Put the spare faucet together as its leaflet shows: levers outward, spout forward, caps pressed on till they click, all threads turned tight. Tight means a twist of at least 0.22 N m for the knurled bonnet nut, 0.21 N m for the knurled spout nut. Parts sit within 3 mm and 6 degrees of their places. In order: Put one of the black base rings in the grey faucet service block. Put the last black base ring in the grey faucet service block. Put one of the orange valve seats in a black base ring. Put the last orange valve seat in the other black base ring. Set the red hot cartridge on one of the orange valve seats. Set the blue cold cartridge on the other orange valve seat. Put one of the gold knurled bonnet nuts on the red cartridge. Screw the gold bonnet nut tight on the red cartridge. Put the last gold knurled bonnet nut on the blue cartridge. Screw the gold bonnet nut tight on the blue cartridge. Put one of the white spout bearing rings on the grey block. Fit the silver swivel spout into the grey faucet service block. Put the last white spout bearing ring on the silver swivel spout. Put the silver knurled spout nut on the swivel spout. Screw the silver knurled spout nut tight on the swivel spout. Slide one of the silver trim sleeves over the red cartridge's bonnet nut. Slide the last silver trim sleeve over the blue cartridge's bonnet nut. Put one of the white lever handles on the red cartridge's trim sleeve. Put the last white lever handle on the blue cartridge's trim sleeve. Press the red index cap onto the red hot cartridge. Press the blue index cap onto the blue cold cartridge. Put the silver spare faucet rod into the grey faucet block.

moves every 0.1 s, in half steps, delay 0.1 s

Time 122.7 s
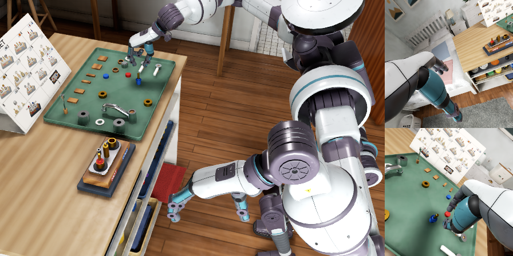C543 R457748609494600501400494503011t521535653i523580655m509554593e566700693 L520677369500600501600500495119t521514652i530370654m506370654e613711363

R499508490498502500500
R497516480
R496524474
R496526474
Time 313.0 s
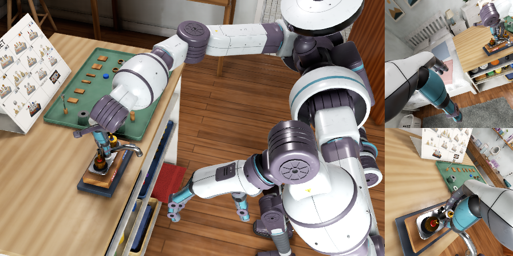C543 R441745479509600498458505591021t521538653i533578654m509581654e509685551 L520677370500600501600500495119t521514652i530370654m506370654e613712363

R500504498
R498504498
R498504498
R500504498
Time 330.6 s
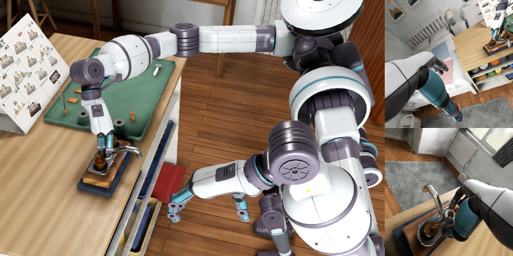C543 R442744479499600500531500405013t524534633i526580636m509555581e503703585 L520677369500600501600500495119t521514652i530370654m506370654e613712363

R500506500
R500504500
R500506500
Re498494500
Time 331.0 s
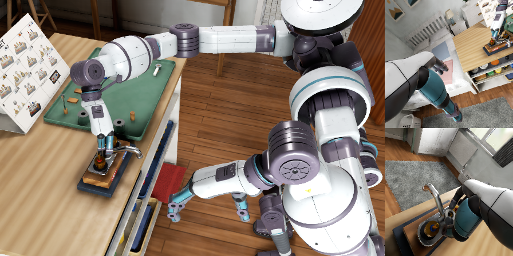C543 R442745479499600500531500405013t524534633i526580636m509555581e504704585 L520677369500600501600500495119t521514652i530370654m506370654e613712363

R500500500e500500500
hold
hold
hold
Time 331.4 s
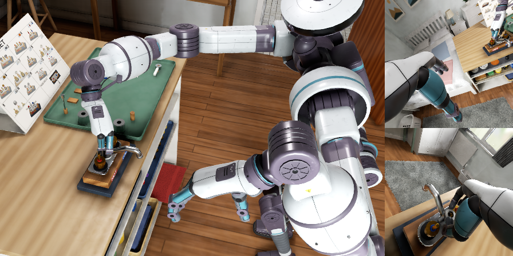C543 R442745479499600500531500405013t524534633i526580636m509555581e504704585 L520677369500600501600500495119t521514652i530370654m506370654e613712363

hold
hold
R500500500
R500498500
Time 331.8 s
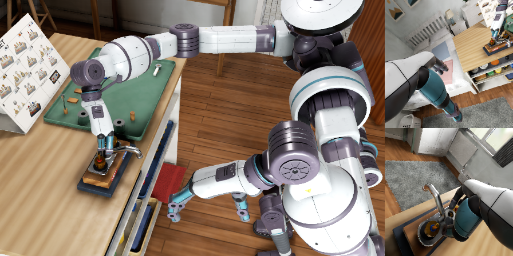C543 R442745479499600500531500405013t524534633i526580636m509555581e504704585 L520677369500600501600500495119t521514652i530370654m506370654e613712363

R500496502
R500498504t500502499i500495497
hold
hold
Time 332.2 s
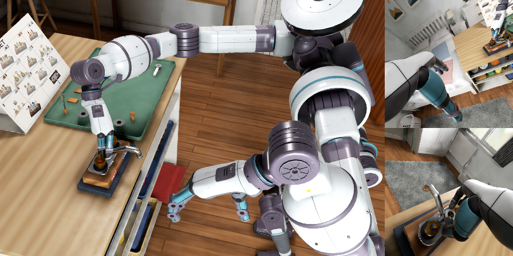C543 R442745480499600500531500405013t524534634i526580635m509555581e504704585 L520677369500600501600500495119t521514652i530370654m506370654e613712363

R500502500
R500504500
R500506500
hold
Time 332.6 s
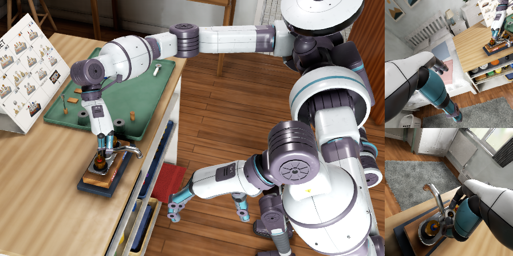C543 R442745480499600500531500405013t524534634i526580635m509555581e504704585 L520677369500600501600500495119t521514652i530370654m506370654e613712363

R500504500
hold
R500504500
R500504500
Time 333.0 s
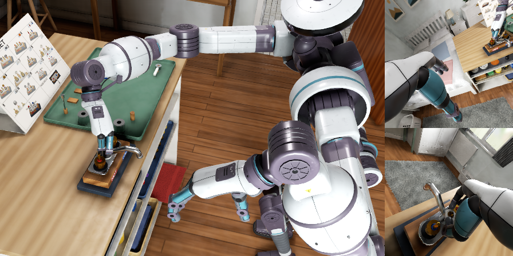C543 R442746480499600500531500405013t524534634i526580635m509555581e504705585 L520677369500600501600500495119t521514652i530370654m506370654e613712363

R500504500
R500500500
hold
hold
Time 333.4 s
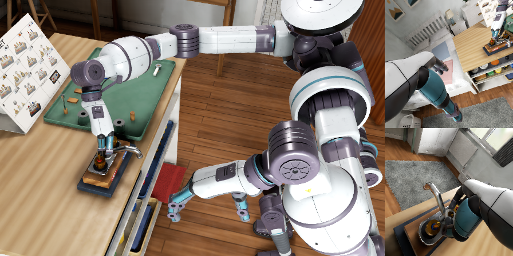C543 R442746480499600500531500405013t524534634i526580635m509555581e504705585 L520677369500600501600500495119t521514652i530370654m506370654e613712363

hold
hold
hold
Rt500501499i500497499
Rt500501500i500499500
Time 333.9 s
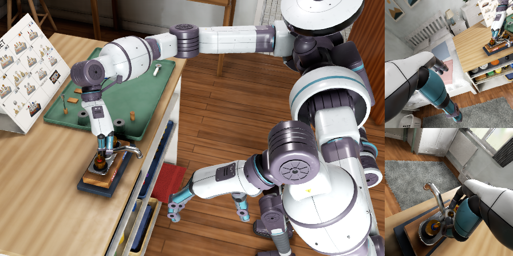C543 R442746480499600500531500405013t524534634i526580635m509555581e504705585 L520677369500600501600500495119t521514652i530370654m506370654e613712363

Rt500499500i500501500
hold
Rt500498500i500502500
Rt500497500i499504500m500499503
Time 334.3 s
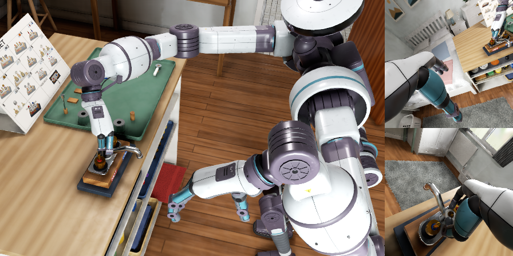C543 R442746480499600500531500405015t524533634i526581635m509555581e504705585 L520677369500600501600500495119t521514652i530370654m506370654e613712363

Rt500494500i499507500m500499507
Rt500496500m499500507
Rm499500508
hold
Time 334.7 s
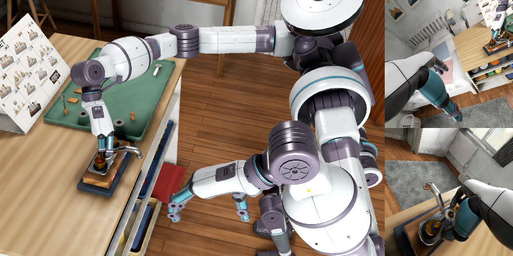C543 R442746480499600500531500405023t524528634i525587635m508554588e504705585 L520677369500600501600500495119t521514652i530370654m506370654e613712363

R500498500i500501500m500500504
R500490500
R500482500
R500472500m500500501
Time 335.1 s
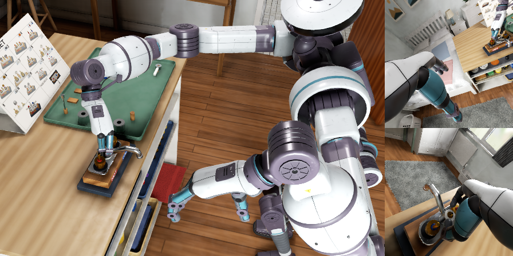C543 R442744480499600500531500405023t524528634i525588635m508554592e503704585 L520677369500600501600500495119t521514652i530370654m506370654e613712363

R500464500
R500460500
R500464500
R500474500
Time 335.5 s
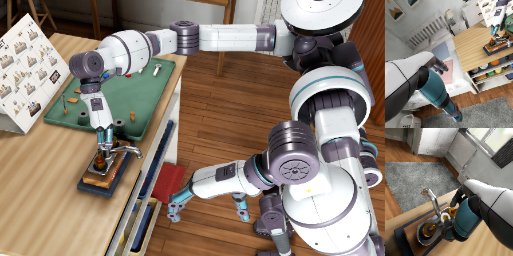C543 R442736480499600500531500405023t524528634i525588635m508554593e503700585 L520677369500600501600500495119t521514652i530370654m506370654e613712363

R500486500
R500494500
hold
hold
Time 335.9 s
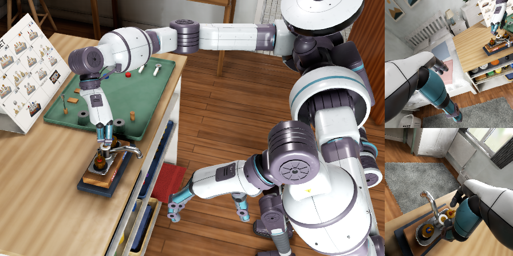C543 R442734480499600500531500405023t524528634i525588635m508554593e503699584 L520677369500600501600500495119t521514652i530370654m506370654e613712363

hold
Rt500499503i499503505
Rt500490513i497514515
Rt501474519i496529518
Rt500468516i498533512
Rt498469506i500526503
Rt497482500
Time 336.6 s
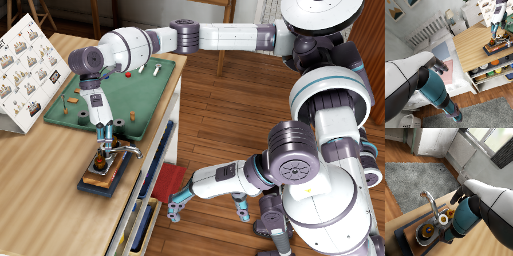C543 R442734480499600500531500405068t524500654i521622654m508554593e503699584 L520677369500600501600500495119t521514652i530370654m506370654e613712363

hold
Rt499497499
hold
hold
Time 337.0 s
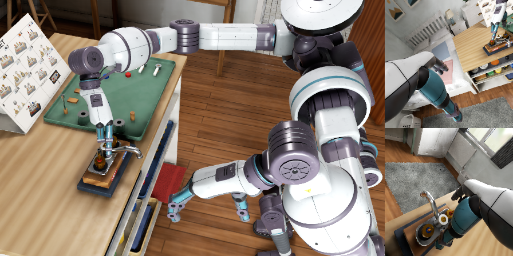C543 R442734480499600500531500405085t522486652i522630653m508554593e503699584 L520677369500600501600500495119t521514652i530370654m506370654e613712363

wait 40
R499494512500502500500t500508502i500491502
R498490526500504500500t500511501i500487502e498490528
R497490546500506500500t500514501i500485501
R496492562500506500500t499512500i499488500
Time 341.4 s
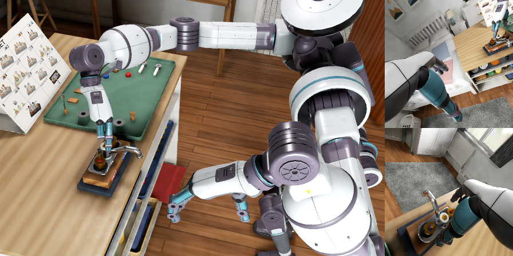C543 R442733485499600500529501404068t522497653i522617655m508554593e503698590 L520677369500600501600500495119t521514652i530370654m506370654e613712363

R495494580500508500500t499510500i499490500
R494496592500510498500t500510500i500490500e508506585
R493498602500510498500t500511500i500489500e514504593
R493500604500512498500t500511500i500489500e518502593
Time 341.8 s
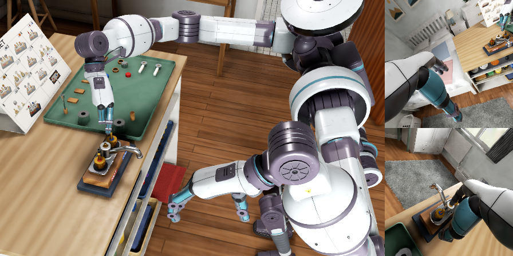C543 R440732504499600500522501402049t522510653i521604655m508554593e505699608 L520677369500600501600500495119t521514652i530370654m506370654e613712363

R493502604500512500500t500510500i500489500
R495502602500510500500t500510500i501489500
R495504604500510498500t500509500i500495500
R493504604500512498500t500503500i500499500e527506576
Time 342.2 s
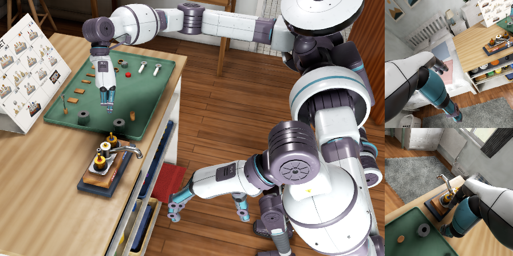C543 R439732527499600500514500401030t521522653i522591655m508554593e510702627 L520677369500600501600500495119t521514652i530370654m506370654e613712363

R493504604500512498500t501504499i501493499m500500499e529500574
R493504602500512498500t500499500i500498500m500501500e531502570
R493508602500510498500t500503500i500498500m500501500e535508569
R493508604500510500500t500506500i500496500m500500499e534504564
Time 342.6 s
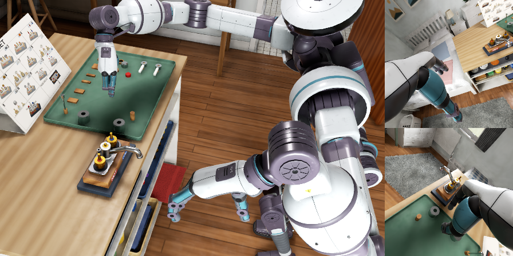C543 R438733549499600500505500400027t522524653i522589655m508555593e517703643 L520677369500600501600500495119t521514652i530370654m506370654e613712363

R493508604500512500500t501515497i502486497m500500496e536506563
R493508602500512500500t500501500i500501500m500500501e536504559
R495510604502512498500m500500502e536504555
R493510604502512498500e537504551
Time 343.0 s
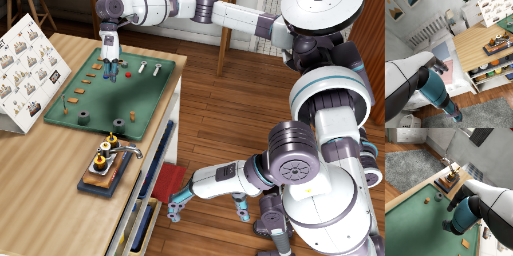C543 R437735571499600500496500400020t522530653i523586654m509554592e525704656 L520677369500600501600500495119t521514652i530370654m506370654e613712363

R493512602500512500500e539504551
R493514602500510500500e535504545
R493516602500510500500e533504540
R493516602500512500500e533504538
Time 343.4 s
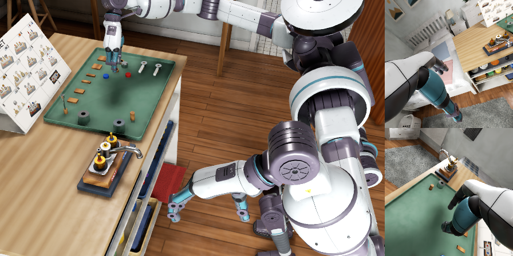C543 R435738593499600500488500401024t521527653i522589655m509554593e533705666 L520677369500600501600500495119t521514652i530370654m506370654e613712363

R493518602502512500500e534504536
R493520602502512500500e530504532
R495524600502510500500e528508528
R495526600500510500500e526506526
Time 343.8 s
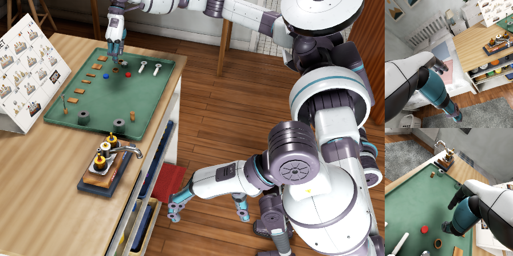C543 R434742615499600500479500402024t521527653i522589655m509554593e540706673 L520677369500600501600500495119t521514652i530370654m506370654e613712363

R493532596500510500500e523506522
R494536590502510500500e519508517
R495540572502508500500e517510513
R496542552500506500500
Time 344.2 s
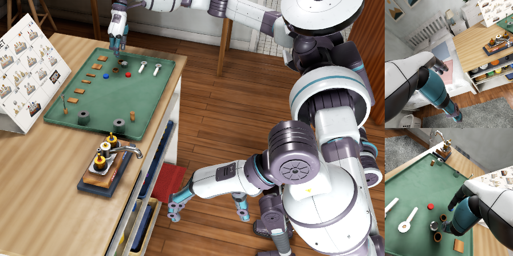C543 R433750634500600500472500404024t521527653i522589655m509554593e545708677 L520677370500600501600500495119t521514652i530370654m506370654e613712363

R500538530500504500500
R499530516
R500516504
R500506500
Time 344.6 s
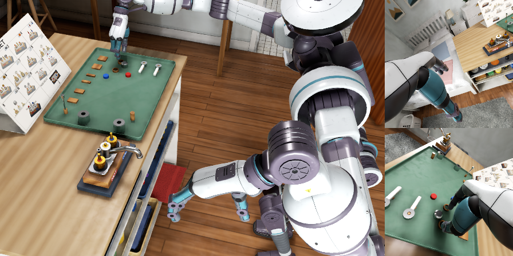C543 R433756639500600500471500404024t521527653i522589655m509554593e546711678 L520677369500600501600500495119t521514652i530370654m506370654e613712363

hold
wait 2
R502504496
R504508494
R506508494
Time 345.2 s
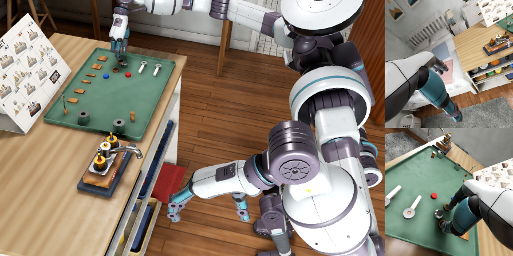C543 R433757638500600500471500404024t522527653i522589655m509554593e546711678 L520677369500600501600500495119t521514652i530370654m506370654e613712363

R506506494
R507506492
R507506492
R509506493
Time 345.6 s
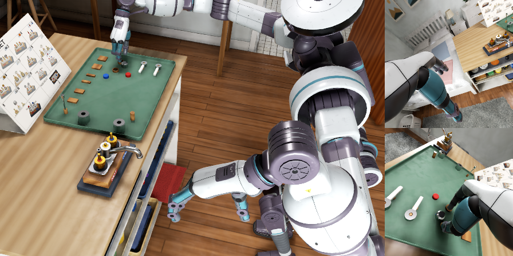C543 R434758637500600500471500404024t522527653i522589655m509554593e548712679 L520677369500600501600500495119t521514652i530370654m506370654e613712363

R508506495
R506506494
R506508494
R504510496
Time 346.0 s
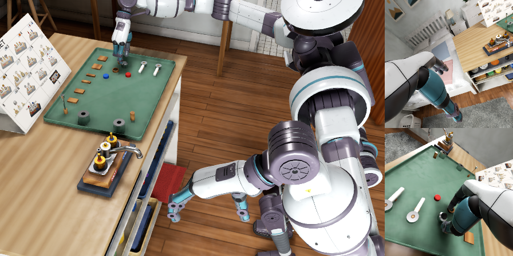C543 R436760635499600500471500404024t521527653i522589655m509554593e549713680 L520677369500600501600500495119t521514652i530370654m506370654e613712363

R504510496
R502510498
R500512500
R500512500
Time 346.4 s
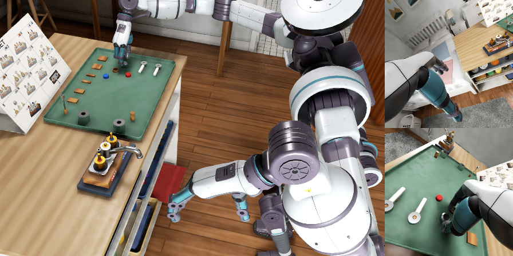C543 R437762635500600500471500404024t522527653i522589655m509554593e549714680 L520677369500600501600500495119t521514652i530370654m506370654e613712363

R500512498
R500512500
R500512500
R500512500
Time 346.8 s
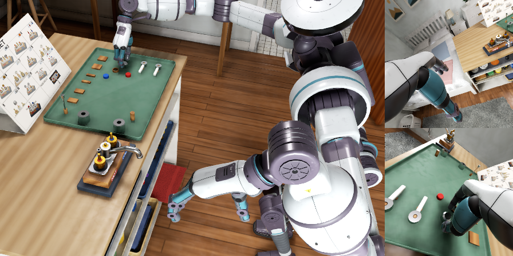C543 R437765635500600500471500404024t522527653i522589655m509554593e549715680 L520677369500600501600500495119t521514652i530370654m506370654e613712363

R500510500
R500508500
R500504500
R500502500
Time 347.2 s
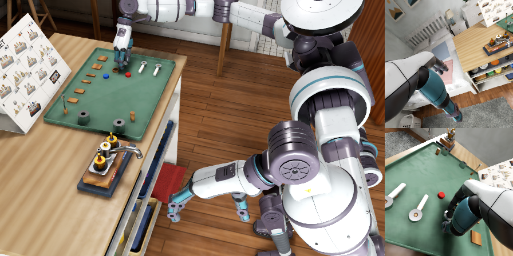C543 R437767635500600500471500404024t522527653i522589655m509554593e549716680 L520677369500600501600500495119t521514652i530370654m506370654e613712363

R500502500e500492502
R500504500
hold
R500504500
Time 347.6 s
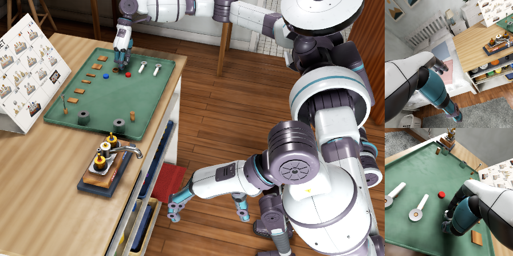C543 R437767635500600500471500404024t522527653i522589655m509554593e549715680 L520677369500600501600500495119t521514652i530370654m506370654e613712363

R500504500
R500506500
R500500500
hold
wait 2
